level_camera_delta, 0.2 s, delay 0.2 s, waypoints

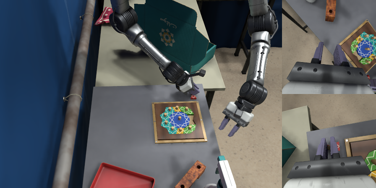R 260 963 879, 67 74 2, 3 0 -100, 11. L 334 874 590, -47 77 -44, -69 0 73, 32. Base. Camera 997, 0 75 66, 100 0 0

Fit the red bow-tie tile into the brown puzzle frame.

R500487500500499500489 L500500500501501500500 B499500500
